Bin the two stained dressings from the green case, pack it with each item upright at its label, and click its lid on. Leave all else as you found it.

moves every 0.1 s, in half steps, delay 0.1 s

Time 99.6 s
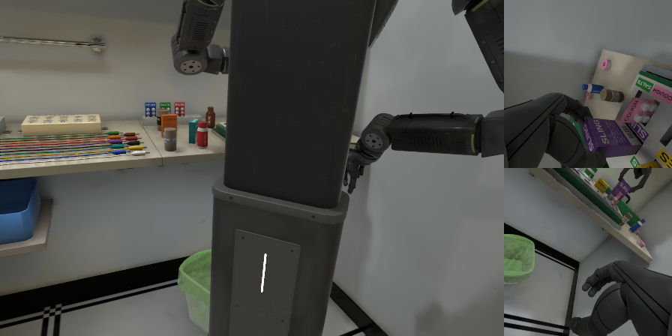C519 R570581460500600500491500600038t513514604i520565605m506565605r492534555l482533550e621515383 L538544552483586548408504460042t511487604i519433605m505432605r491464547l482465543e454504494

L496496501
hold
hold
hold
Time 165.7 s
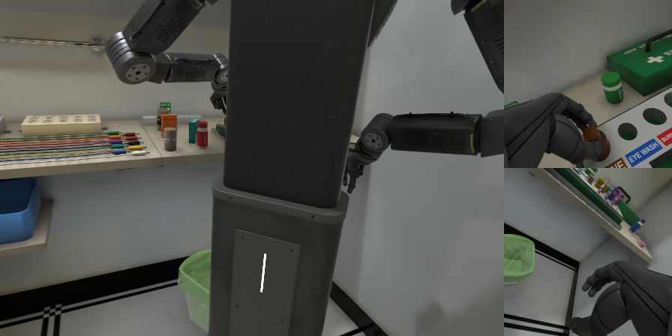C519 R570581460500600500491500600038t513514604i520565605m506565605r492534555l482533550e621515384 L482553542532593517544501410016t512475604i520447605m505446605r492464547l482465543e427508457

Lt500496499i500502499m500502499
Lt500501500i500499500m500499500
Lt500501500i500498500m500498500
Lt500501500i500498500m500498500
Lt500502500i500498500m500498500
Lt500505500i500495500m500495500r500500501l500500501
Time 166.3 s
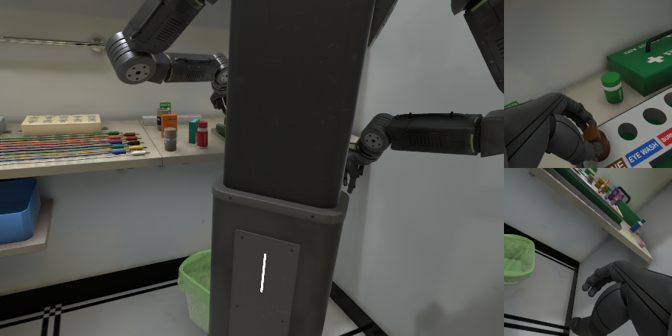C519 R570581460500600500491500600038t513514604i520565605m506565605r492534555l482533550e621515384 L482553542532593517544501410020t512477604i520445605m505444605r492464547l482465543e427508457

Li500495500r500500503l500500502
Lm500497500r500501503l500501502
Lr500502505l501502505
Lr500501503l500501503
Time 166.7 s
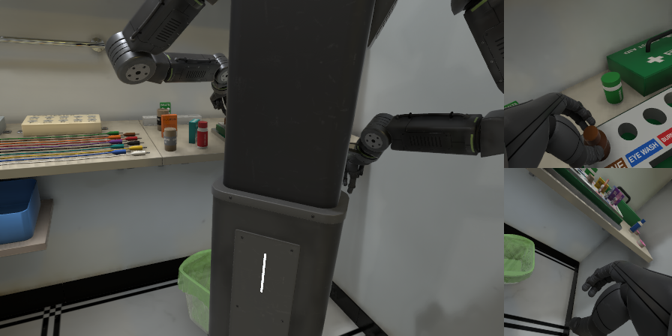C519 R570581460500600500491500600038t513514604i520565605m506565605r492534555l482533550e621515384 L482553542532593517544501410029t512481604i520440605m505439605r492465550l482466545e427508457

Lt501501500r500500503
Lr500500503l500500501
Lr500500502
L501496497r500500502l501501502
L499472498r500500501l500500501
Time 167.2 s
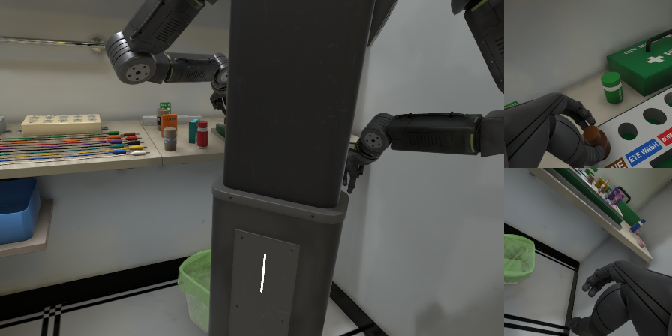C519 R570581460500600500491500600038t513514604i520565605m506565605r492534555l482533550e621515384 L482553542532593517544501410030t513482604i520440605m505439605r492466554l482467548e427508457

L494446500501500502500l500500501
L463440514497500510500l500500501
L428452530493500520500
L399472543489500528500e461436538
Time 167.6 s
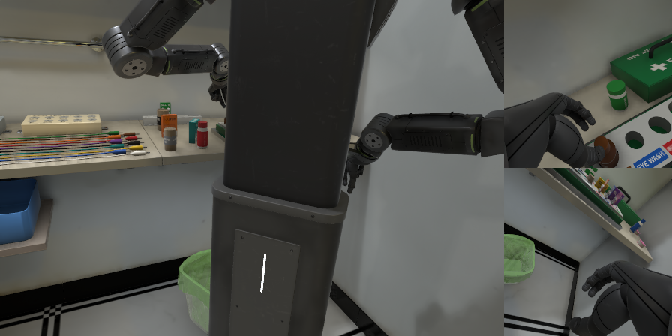C519 R570581460500600500491500600038t513514604i520565605m506565605r492534555l482533550e621515384 L478545543529594516544502410030t513482604i520440605m505439605r492466555l482467550e425505458

L388486547486500531500
L382494550484500532500
L382494550482500532500
L382494550482498532500
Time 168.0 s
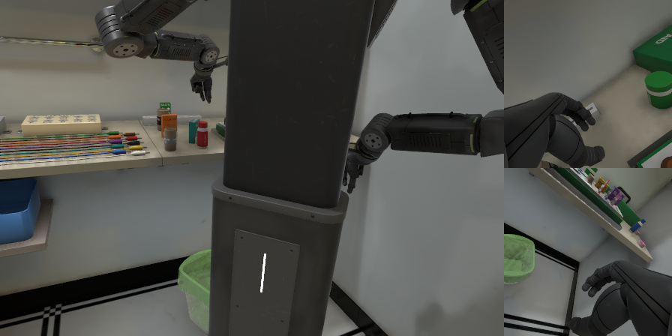C519 R570581461500600500491500600038t513514604i520565605m506565605r492534555l482533550e621515384 L457543552512599507544501410030t513482604i520440605m505439605r492466555l482467550e419494465

L382496550484498532500
L382496550485498534500
L381498548485500534500
L389496545484500532500
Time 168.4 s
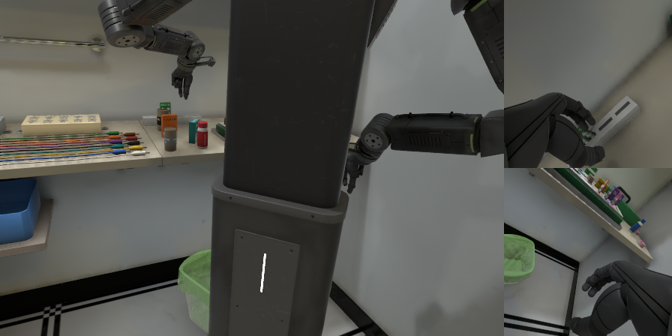C519 R570581461500600500491500600038t513514604i520565605m506565605r492534555l482533550e621515384 L435543561492600497544500410030t513482604i520440605m505439605r492466555l482467550e418488471

L402496540487500528500
L437498526490500519500
L470498511
L494498500500500504500
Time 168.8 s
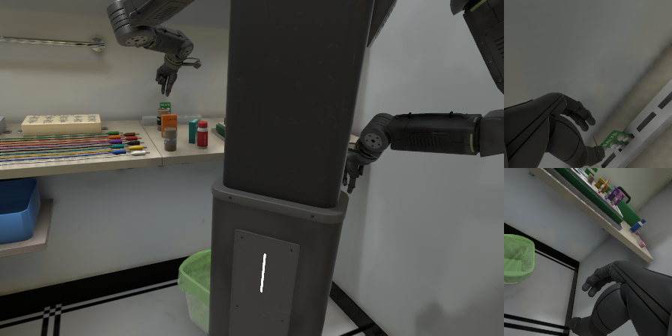C519 R570581461500600500491500600038t513514604i520565605m506565605r492534555l482533550e621515384 L419543567478597488544499410030t513482604i520440605m505439605r492466555l482467550e421488477

hold
hold
L501518497t500498500i500502500m500502500
L502540499t500495500i500505500m500505500
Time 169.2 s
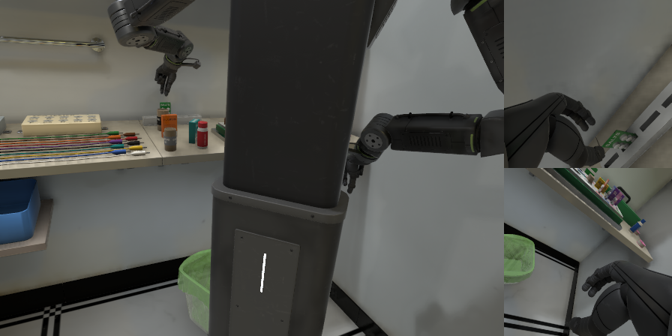C519 R570581460500600500491500600038t513514604i520565605m506565605r492534555l482533550e621515383 L419543567477597488544500410030t513482604i520440605m505439605r492466555l482467550e421488478

L501554497
L501552497503500501500t500495500i500505500m500505500
L503536497t500496500i500505500m500505500
L501516497t500496500i500505500m500505500
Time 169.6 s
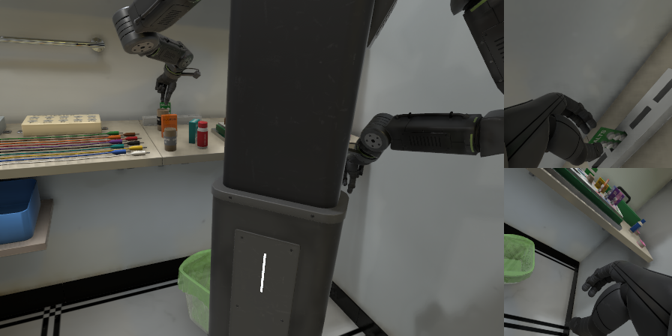C519 R570581461500600500491500600038t513514604i520565605m506565605r492534555l482533550e621515384 L419552567477597489544500410019t513477604i520445605m505445605r492466555l482467550e424492478

Lt500496500i500505500m500505500
Lt500496500i500506500m500505500
Lt500496500i500506500m500505500
Lt499496500i500506500m500505500
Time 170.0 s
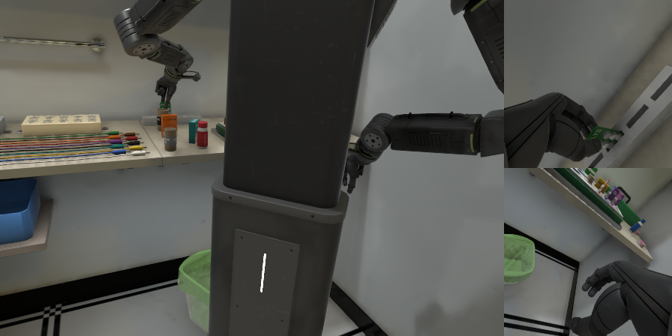C519 R570581461500600500491500600038t513514604i520565605m506565605r492534555l482533550e621515383 L419553567477597489544501410008t513472605i520452606m505451605r492466555l482467550e425493478

Lt499495500i499505500m500505500
Lt500495500m500505500
Lt500498499m500501499
Lt501493497i499504498m500502498r500500499l500500499
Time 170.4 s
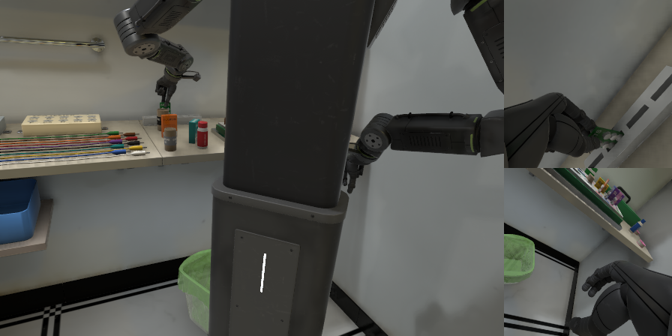C519 R570581461500600500491500600038t513514604i520565605m506565605r492534555l482533550e621515383 L419553567477597489544501410001t512469605i520456606m506456606r492466555l482467550e425493478

L501498497t502489495i499506497m499504496r500500497l501500498
Lt502488495m499505497
Ll501499498
Lt501489496i498506498m500505498r500500498l501500498
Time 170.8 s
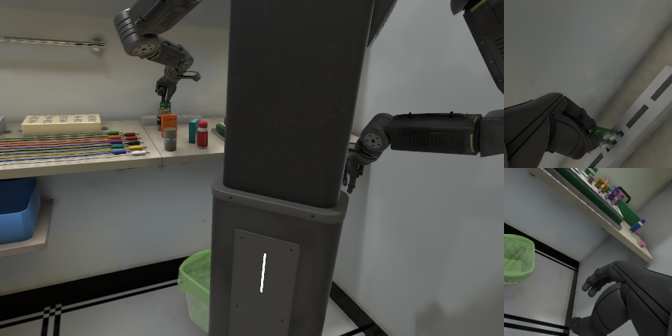C519 R570581461500600500491500600038t513514604i520565605m506565605r492534555l482533550e621515384 L419553567477597489544501410000t513468604i521457605m505456605r492466553l483467548e425493478

Lr500500498l500500498
L501492497r500500498l500500498
L501468497
L503438497500502500500r500500498l500500498
L515418494502510495500e463448486
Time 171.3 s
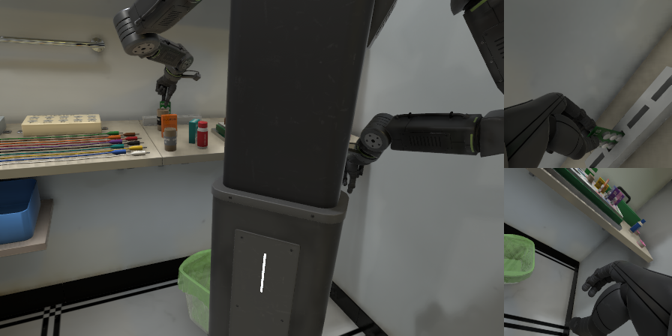C519 R570581461500600500491500600038t513514604i520565605m506565605r492534555l482533550e621515383 L419552567477597489544501410000t512468604i520457606m506456605r492466551l482467546e424492478

L532414490505522492500
L568436482505532490500r499499498l500499499
L605462477503540492500
L627480475500544494500
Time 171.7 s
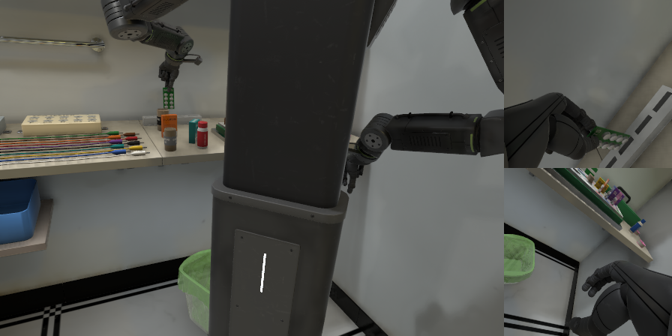C519 R570581460500600500491500600038t513514604i520565605m506565605r492534555l482533550e621515383 L424538566479598494534502406000t512468604i520457606m506456605r492466549l482467544e418483475

L636486474500544496500
L637488473500544496500
L637488473500544496500
L637488473498544494500
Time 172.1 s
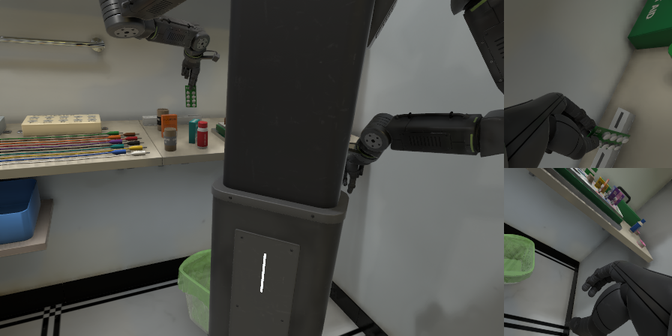C519 R570581461500600500491500600038t513514604i520565605m506565605r492534555l482533550e621515384 L447535562481598500508502400000t512468604i520457606m506456605r491465548l482466543e417484475

L636488474498544494500
L636488474500546496500
L636490474500546496500
L637488471500546496500
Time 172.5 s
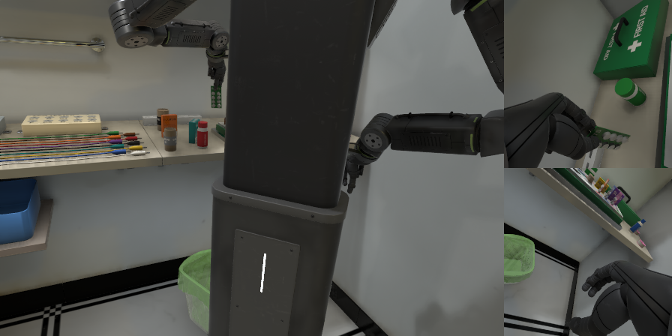C519 R570581461500600500491500600038t513514604i520565605m506565605r492534555l482533550e621515384 L470533558483599504482501402000t512468604i520457606m506456605r491465548l482466543e422489478

L637488471498544494500
L636488474500544494500
L634488474500544496500
L634488474500544496500
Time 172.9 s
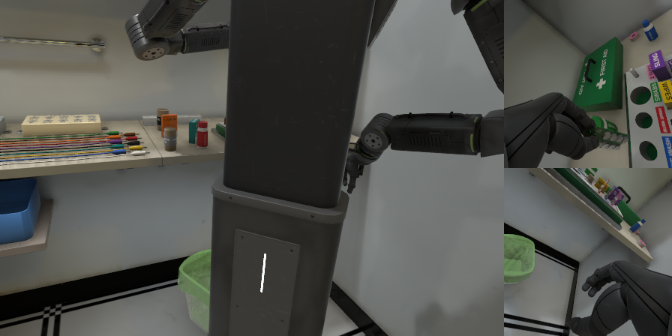C519 R570581461500600500491500600038t513514604i520565605m506565605r492534555l482533550e621515383 L495532554487599508456501410000t512468604i520457606m506456605r491465548l482466543e431496483

L634488474500544496500
L634488474500544496500
L634488474499544496500
L634488474499544496500
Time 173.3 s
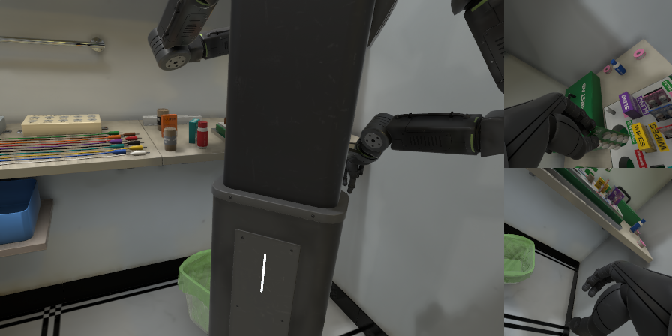C519 R570581461500600500491500600038t513514604i520565605m506565605r492534555l482533550e621515383 L519530550492599511433503426000t512468604i520457606m506456605r491465548l482466543e444502490

L627492475499544496500
L608512480496542500500
L580538484492538501500
L546566491493526503500
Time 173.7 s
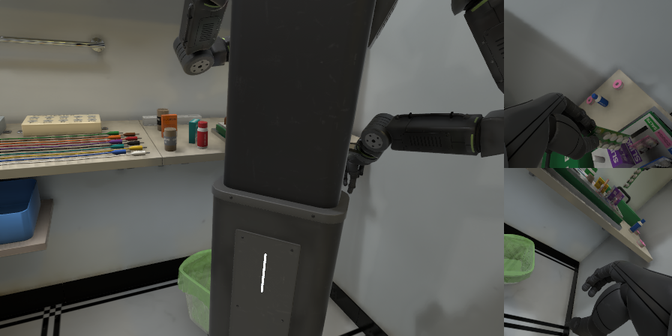C519 R570581460500600500491500600038t513514604i520565605m506565605r492534555l482533550e621515383 L542529546496599511416502446000t512468604i520457606m506456605r491465548l482466543e459504497

L518578495
L501558497
hold
L497506499
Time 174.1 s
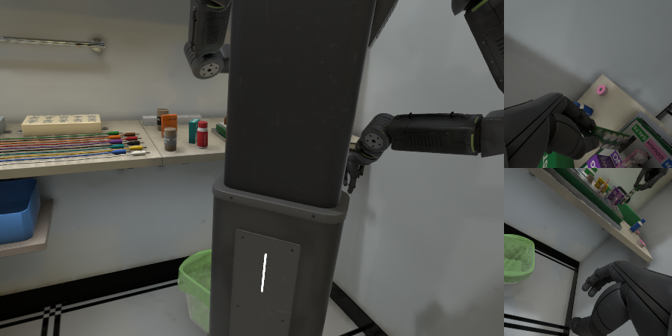C519 R570581461500600500491500600038t513514604i520565605m506565605r492534555l482533550e621515383 L547541546495600508410499456000t512468604i520457606m506456605r491465548l482466543e464506496

hold
Lt503490497r500499499l500499499
hold
hold
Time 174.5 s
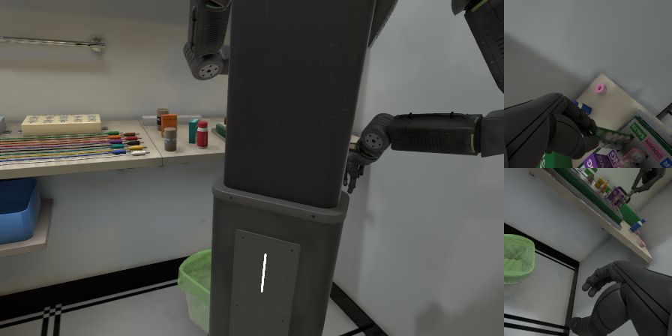C519 R570581460500600500491500600038t513514604i520565605m506565605r492534555l482533550e621515383 L547542546495600508410499456000t512468604i520457605m506456605r491465547l482466543e464507496

hold
L497500499
hold
hold
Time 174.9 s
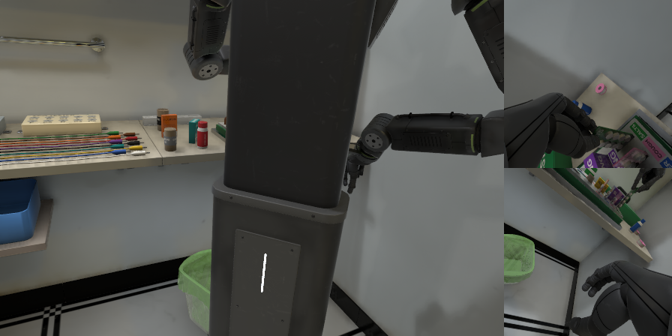C519 R570581460500600500491500600038t513514604i520565605m506565605r492534555l482533550e621515383 L547542546495600508410499456000t513468604i520457606m505456605r491464547l482465543e464507496

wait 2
L498498501501494497500t500490497r500499500
L499498503501490497500
L501498502
hold
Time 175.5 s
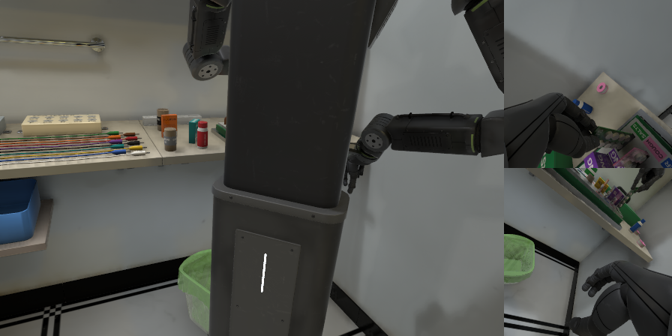C519 R570581460500600500491500600038t513514604i520565605m506565605r492534555l482533550e621515383 L547542546496600508411500454000t513468604i520457606m505456605r491464547l482465543e464507495

L500502500
L499504498
L499506498
L499506498
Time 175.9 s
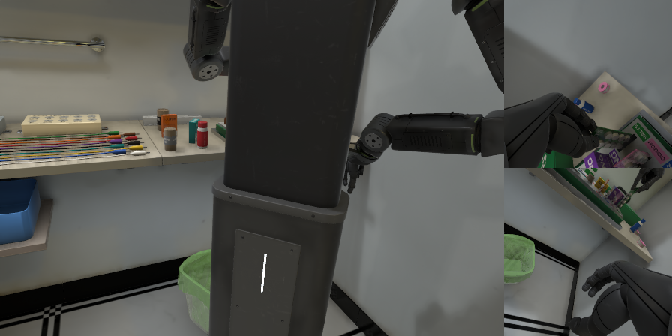C519 R570581460500600500491500600038t513514604i520565605m506565605r492534555l482533550e621515383 L547543546496600508412501452000t512468604i520457606m505456605r491464547l482465543e464507495

L500506500
L499504503
L499504503
L499504503
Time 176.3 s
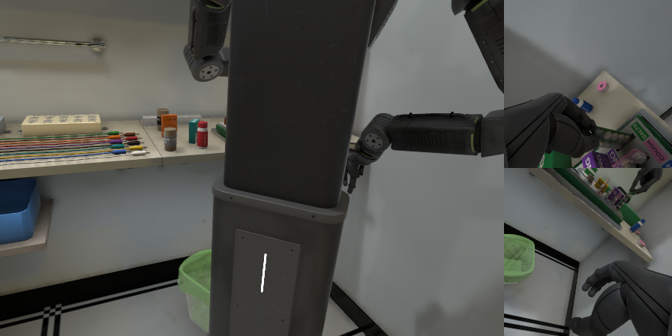C519 R570581460500600500491500600038t513514604i520565605m506565605r492534555l482533550e621515383 L547544547496600508412501452000t512468604i520457606m505456605r491464547l482465543e464508495

L499506498503498501500
L500506496507498502500t502489496
L503506490510500503500
L505506490510500505500
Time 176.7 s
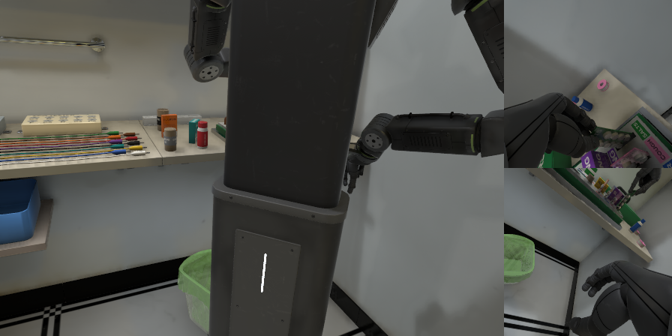C519 R570581460500600500491500600038t513514604i520565605m506565605r492534555l482533550e621515383 L547545547496599510413501451000t512468604i520457606m505456605r491464547l482465543e465508495

L504508488513500506500
L504508488513500506500
L504508488513500506500
L504506488513500506500
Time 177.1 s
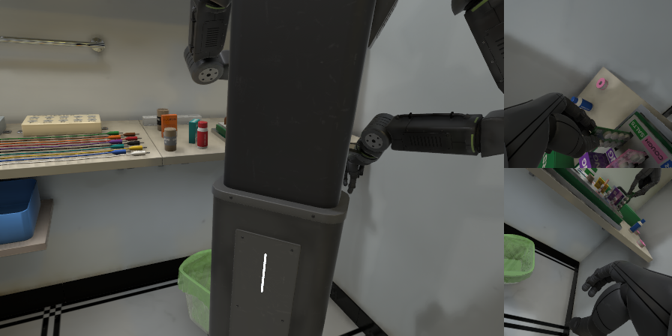C519 R570581460500600500491500600038t513514604i520565605m506565605r492534555l482533550e621515383 L548547545493598517412502452000t513468604i520457606m506456605r491464547l482465543e465509493

L503508490511500506500
L503510492
L500512496503500503500
L499512496503500501500
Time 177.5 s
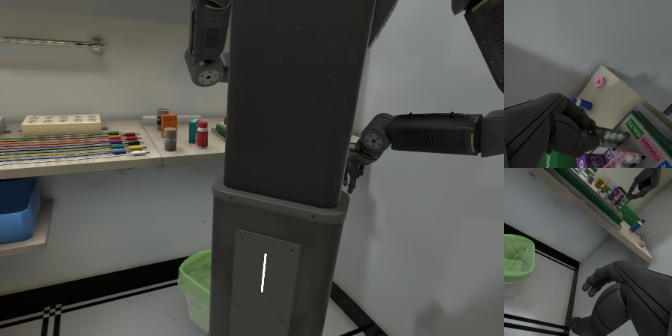C519 R570581460500600500491500600038t513514604i520565605m506565605r492534555l482533550e621515383 L549548544489597523412502452000t513468604i520457606m506456605r491464547l482465543e466511492

L499512498
L499510498
L499510498
L499510498
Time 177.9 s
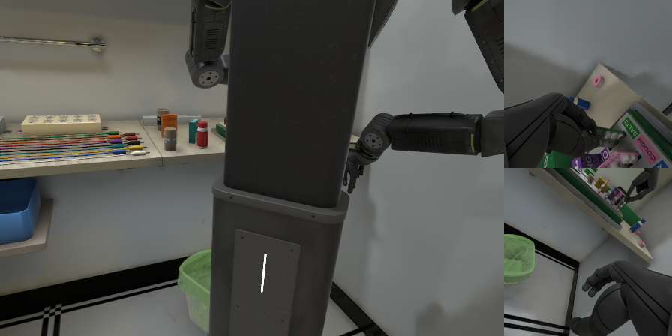C519 R570581460500600500491500600038t513514604i520565605m506565605r492534555l482533550e621515383 L549551544489596524412502452000t513468604i520457606m506456605r491464547l482465543e466512491

L499512498
L499510498
L499506498
hold
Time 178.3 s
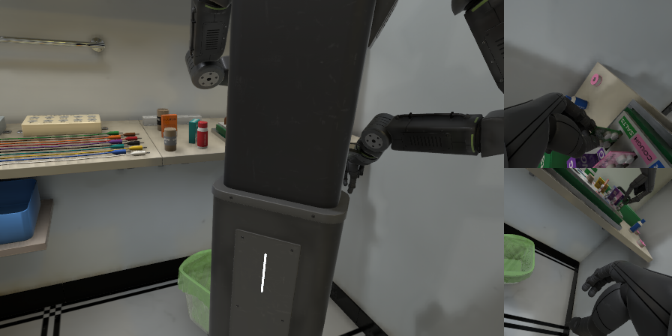C519 R570581460500600500491500600038t513514604i520565605m506565605r492534555l482533550e621515383 L549553544488596524412502452000t513468604i520457606m505456605r491464547l482465543e466512490

hold
hold
B498496500
B492485500
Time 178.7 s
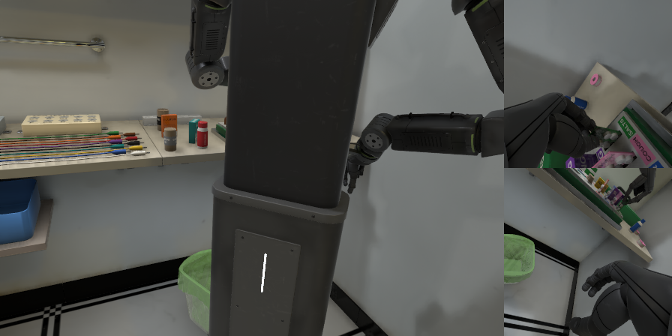C519 R570581460500600500491500600038t513514604i520565605m506565605r492534555l482533550e621515383 L549553544489596524412502452000t513468604i520457606m505456605r491464547l482465543e466512490

B484472500
B480464499
Lt507488496i499504498m499503499 B480464499
Lt504489497i499502499m500503499 B485473499
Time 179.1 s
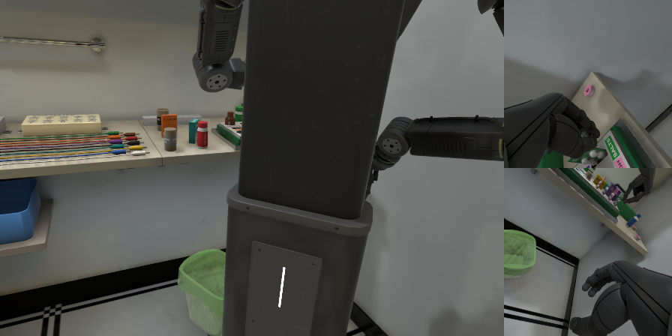C519 R579581450500600500491500600038t513514604i520565605m506565605r492534555l482533550e628515374 L558553533489596524412502452000t511465603i519461604m505458604r491464547l482465543e473512482

Li499503499 B493487500
R490500508 L488504509t502492497m500504498 B500501500
Lt502491497i499505499m499505498
hold
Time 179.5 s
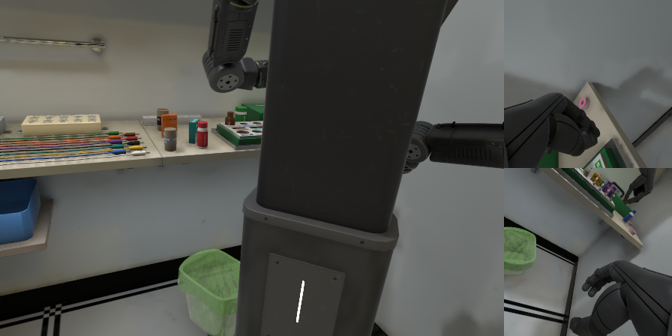C519 R583581446500600500491500600038t513514604i520565605m506565605r492534555l482533550e633515369 L562553529488596524412502452000t511464603i519460605m506457605r491464547l482465543e479512476

hold
Lm500506497
hold
Lt503490497
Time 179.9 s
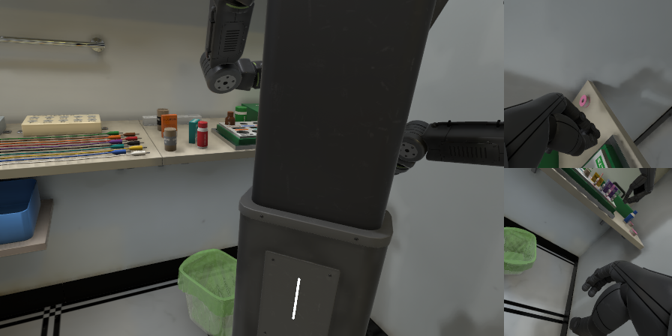C519 R583581446500600500491500600038t513514604i520565605m506565605r492534555l482533550e633515369 L562553529488596524412502452000t511465604i519462604m506458605r491464547l482465543e478512476

Lt503490496i500502499m499505498
hold
Lm498505498
hold
